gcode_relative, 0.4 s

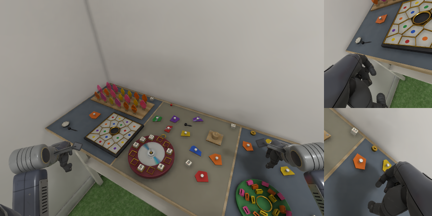R 487 -378 845, -1 0 -100, 95 -32 -1, 19, tips 15 23 124, 15 70 125, 6 44 74, -10 41 66, -21 39 59. L 385 413 839, 0 0 -100, -86 -50 0, 25, tips 16 -19 106, 16 -75 107, 6 -44 74, -10 -40 66, -21 -39 60. Base. Camera 115 -14 1412, 74 12 -66, 14 -99 -2

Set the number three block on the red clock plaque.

T1 G91 G1 X11.4 Y-112.7 Z-1.3 A-0.2 B0.3 C3.3 S19.4
T2 G91 G1 X0.0 Y0.0 Z0.0 A0.0 B0.0 C0.0 S25.5
